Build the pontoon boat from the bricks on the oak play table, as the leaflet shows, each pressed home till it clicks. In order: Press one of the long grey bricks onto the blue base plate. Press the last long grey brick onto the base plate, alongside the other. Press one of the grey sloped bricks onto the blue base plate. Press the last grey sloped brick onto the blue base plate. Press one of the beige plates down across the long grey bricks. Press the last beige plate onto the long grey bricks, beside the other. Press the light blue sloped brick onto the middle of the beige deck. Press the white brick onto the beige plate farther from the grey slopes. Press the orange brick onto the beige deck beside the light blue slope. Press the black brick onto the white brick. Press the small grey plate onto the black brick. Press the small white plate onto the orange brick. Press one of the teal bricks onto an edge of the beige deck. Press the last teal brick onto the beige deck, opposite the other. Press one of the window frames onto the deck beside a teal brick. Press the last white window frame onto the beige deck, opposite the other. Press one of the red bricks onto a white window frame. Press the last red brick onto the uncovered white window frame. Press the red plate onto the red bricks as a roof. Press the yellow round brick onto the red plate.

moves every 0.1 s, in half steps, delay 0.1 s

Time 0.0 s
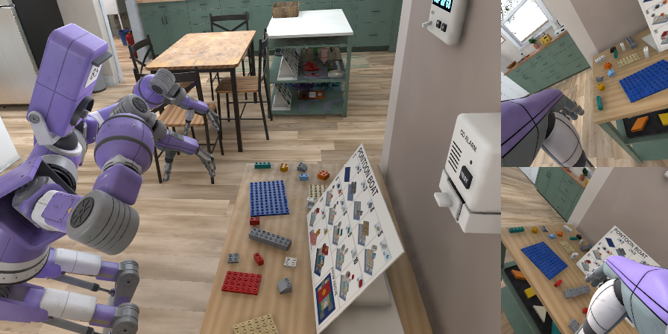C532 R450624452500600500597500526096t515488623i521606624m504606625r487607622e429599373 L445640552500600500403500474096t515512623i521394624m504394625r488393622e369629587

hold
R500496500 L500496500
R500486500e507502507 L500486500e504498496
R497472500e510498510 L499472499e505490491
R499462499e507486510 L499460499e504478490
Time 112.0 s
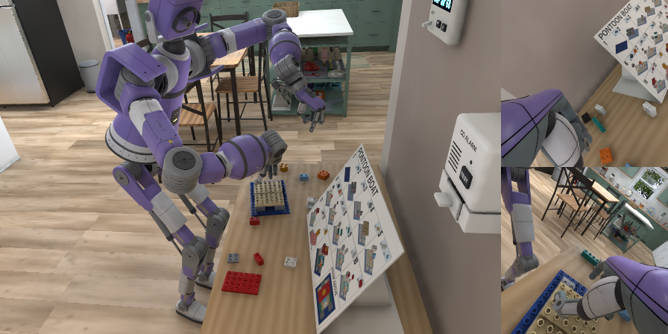C532 R503673510501600500494500600042t572558602i521629609m503600627r487566616e449616443 L543637534498600496416500554000t521456580i517452625m506456574r490460566e518566622

Rt485546472i506513489
Rt489521484i502504497m501511492r500523487
Rt493504499i498491509m500492507r500502497
Rt495486511i491461526m499456520r501474514
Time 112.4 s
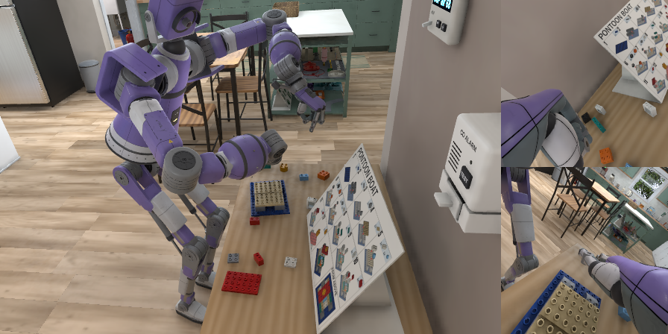C532 R503673510501600500494500600027t562601574i525639602m504647609r483638605e449616443 L543637534498600496416500554000t521456580i517452625m506456574r490460566e518566622

Rt486471515i491430527m500413502r503432511
Rt476460508i495426513m502411464r506409477
Rt468458494i500448500m503446454r506434452
Rt478473493i501475496r503475455
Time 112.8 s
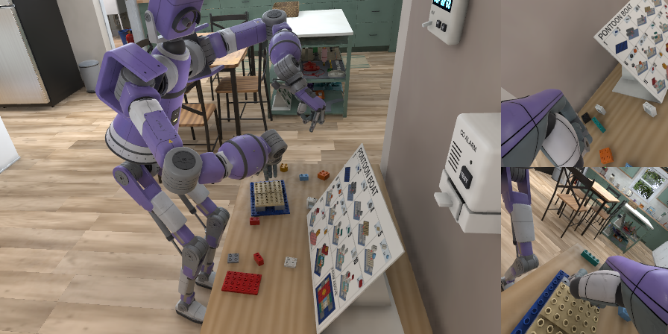C532 R503673510501600500494500600000t535560586i517557627m505546587r489544588e449616443 L543637534498600496416500554000t521456580i517452625m506456574r490460566e518566622

Rt487485496
Rt495495498m500499494r500500493
R500502500t497498499m500500495
R501508499500500503500t499499499i500498499
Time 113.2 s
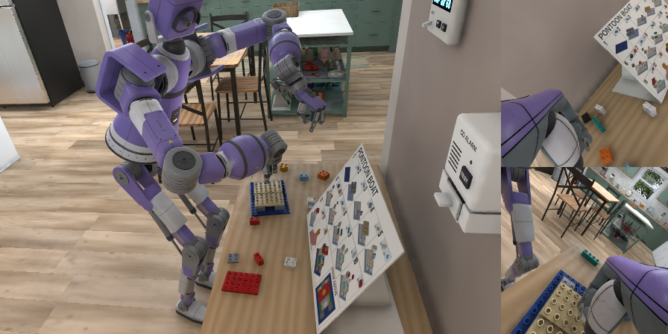C532 R503673510501600500494500600000t522545581i517549625m506543575r490540567e449616443 L543637534498600496416500554000t521456580i517452625m506456574r490460566e518566622

R503516500t499499499
R501518501
R500518500i500499500
R501522499i500498500
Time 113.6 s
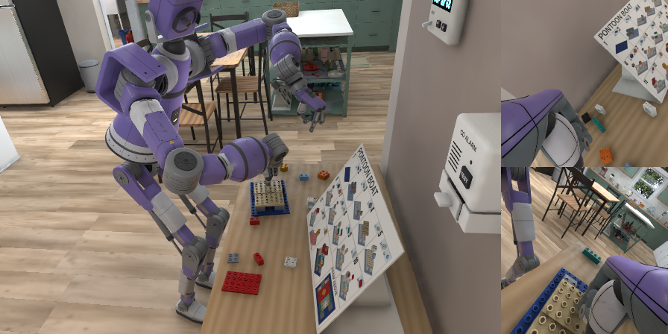C532 R503676510500600500494500600000t521544580i517548624m506543574r490540566e449618444 L543637534498600496416500554000t521456580i517452625m506456574r490460566e518566622

R500526497i500500501
R500538494
R500548489
R499550486i499504502
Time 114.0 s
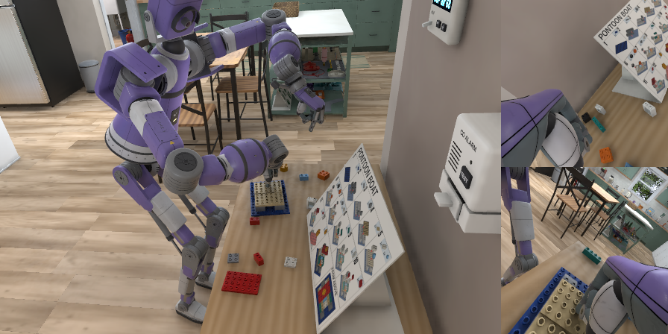C532 R503678511500600501494499600000t521543580i518542622m506543574r490540566e449619445 L542637535498600496416500554000t521456580i517452625m506456574r490460566e518566622

R499540486
R499524483i499507503
R499504483i498511504
R499492486i498510503
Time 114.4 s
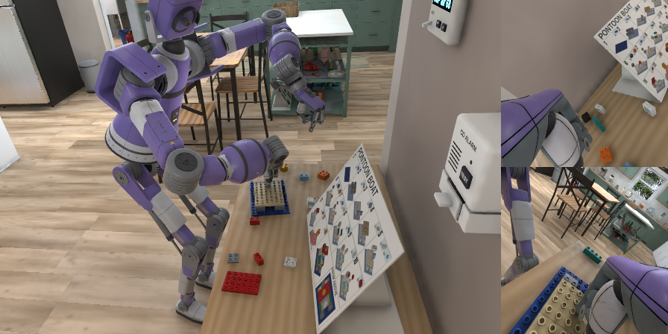C532 R503677510500600500494500600000t521544580i518547624m506543574r490540566e449619445 L543637534498600496416500554000t521456580i517452625m506456574r490460566e518567622

R500482494
R500476503500500500500i499504501
R499476507i500499500
hold
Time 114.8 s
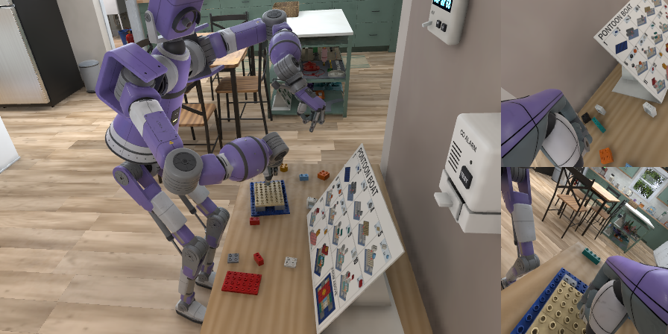C532 R503673510499600500494500600000t521544580i517550625m506543574r490540566e449617444 L543637534498600496416500554000t521456580i517452625m506456574r490460566e518566622

R500494500i500498499
hold
hold
hold
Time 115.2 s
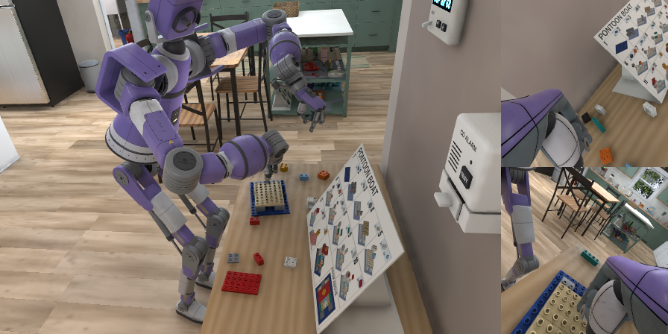C532 R503672510499600500494500600000t521544580i517548624m506543574r490540566e449617444 L543637534498600496416500554000t521456580i517452625m506456574r490460566e518566622

Lt500500507i499492502
Lt498508529i498478504
Lt496532542i498459502
Lt495550533i499453497
Lt497543513
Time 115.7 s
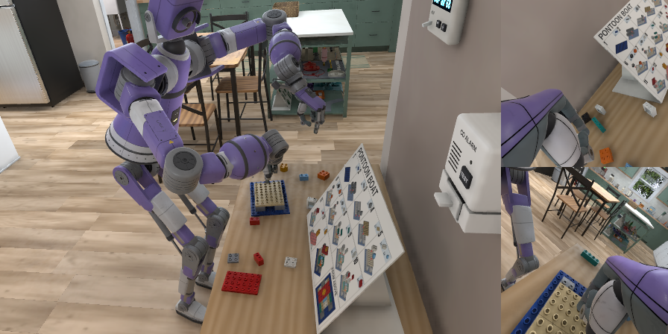C532 R503672510499600500494500600000t521544580i517548624m506543574r490540566e449617444 L543637534498600496416500554022t518475619i515419629m506456574r490460566e518566622

Li500484496
Lt499511498
hold
Li500499500
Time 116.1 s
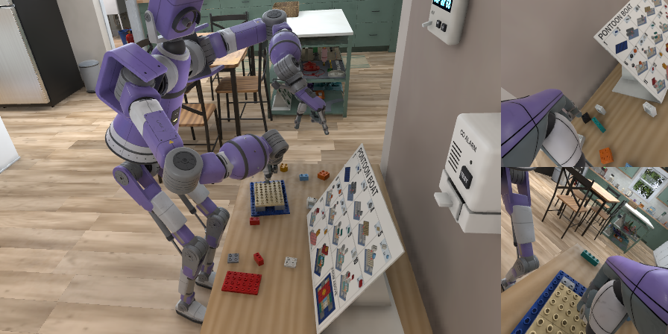C532 R503672510499600500494500600000t521544580i517548624m506543574r490540566e449617444 L543637534498600496416500554071t515512623i515394624m506456574r490460566e518566622

hold
hold
R499492486500508500500e492488488 L500516503500494500500t500492501i500503501
R499482466501516501500 L499534504500486500500t500487502i500508502
R496472442500526503500 L497554506501478499500t500484501i500511502
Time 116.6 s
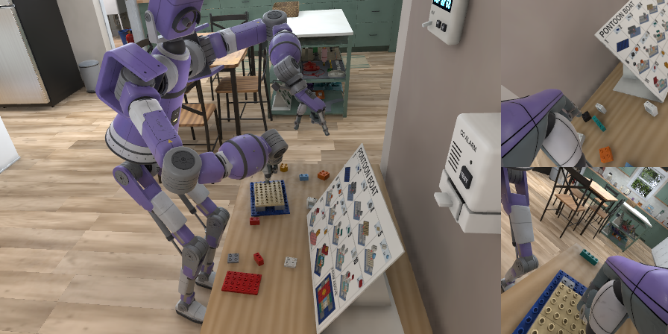C532 R503670507499600500500500600000t521544580i517548624m506543574r490540566e447615441 L543640535498600496414500550062t515504624i515398625m506456574r490460566e519568621

R493466425502532504500 L496568507501472499500t500487500i500513500
R492462414502536504500 L493572507501468499500t500490500i500511500
R494462407500536503500 L489574506503466500500t500494500i500510500e517542461
R496466401500536503500 L484570499503466500500t500493500i500512500e517542453
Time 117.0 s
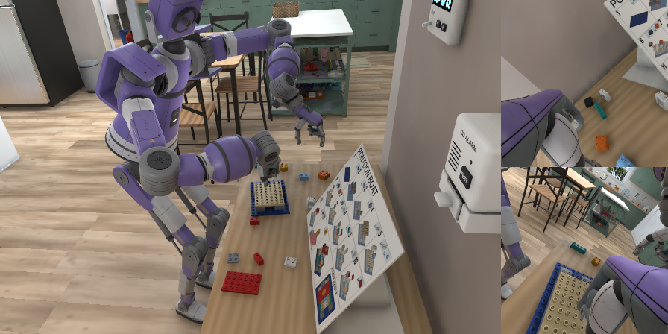C532 R501663489497600501525500597000t521544580i517548624m506543574r490540566e435609432 L542655536499600497405500530040t515490625i515414626m506456574r490460566e522577615

R496470395500536503500 L481566494504466498500e516542444
R496476393500536503500 L480560489504466498500i500504500e513544441
R494480394501534501500 L482554487503468500500t500498500i500501500e510540442
R487484393501536501500 L488544489501478499500i500504500m500500499e505534459
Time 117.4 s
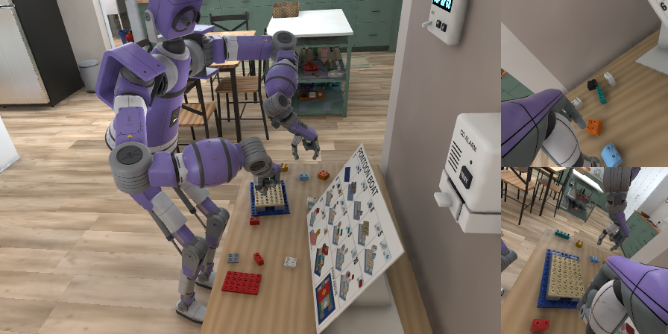C532 R500657467496600503549500587000t521544580i517548624m506543574r490540566e422602427 L538668535500600499400500505031t515485624i515422626m506456574r490460566e525586603

R478486400501534501500 L494532495i500501500m501500500
R476490417500530503500 L497516500500498500500t500499500m500500501
R475496444502522504500 Lm500500501
R485498469501512501500
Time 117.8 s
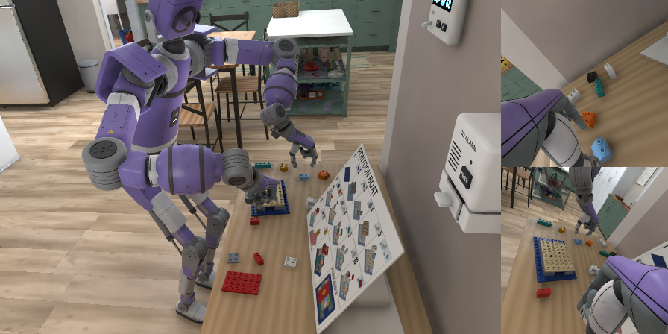C532 R495655449495600505568500573000t521544580i517548624m506543574r490540566e411597425 L537672534500600499400500501029t515484624i515423626m506457575r490460566e525590601

R494500489500504500500
hold
hold
L501514499
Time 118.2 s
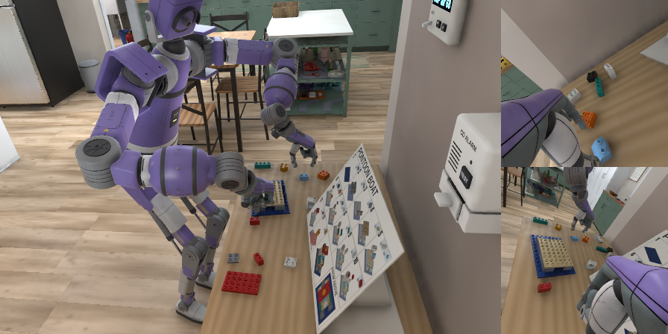C532 R494655448495600505568500573000t521544580i517548624m506543574r490540566e410596424 L537672534500600499400500501029t515484624i515423626m506457575r490460566e525589601

L500528497501500499500
L499538499
L499540499
L500536500500498500500
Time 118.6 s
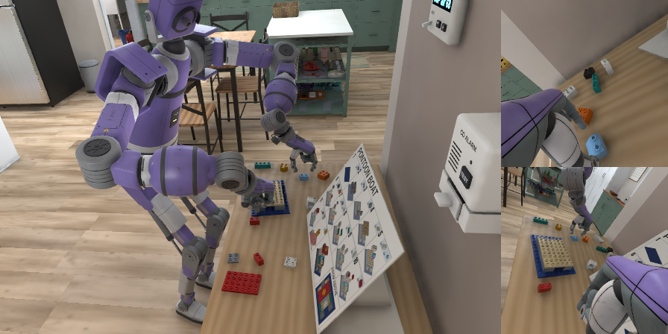C532 R494655448495600505568500573000t521544580i517548624m506543574r490540566e410596424 L537679534500600500400500501029t515484624i515423626m506457575r490460566e524594599

L500526500e498512490
L500514500
hold
hold
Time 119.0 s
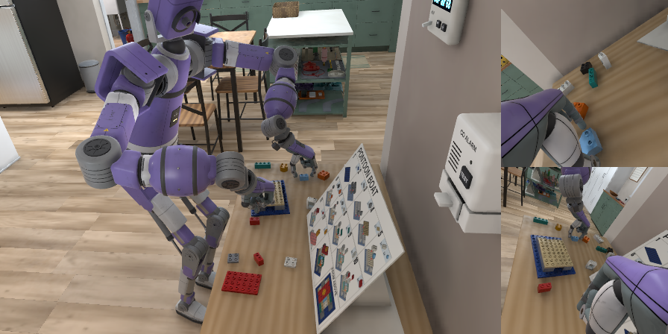C532 R494655448495600505568500573000t521544580i517548624m506543574r490540566e410596424 L537683534500600500400500501029t515484624i515423626m506457575r490460566e524596597

Lt500497500i500503500
L500500500t500495500i500505500
Lt500495500i500505500
Lt500495500i500506500
Lt500496500i500506500
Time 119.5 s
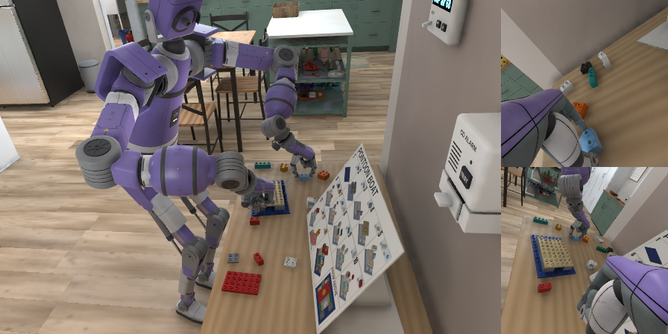C532 R494655448495600505568500573000t521544580i517548624m506543574r490540566e410596424 L537683534500600500400500500021t515478625i515429626m506457575r490460566e524596597

Lt500496500i500506500
Lt500495500i500506500
Lt500497499i500504499m500500499
Lt500490498i501510497m500500497r500500498
Lt501484496i502516495r500500497
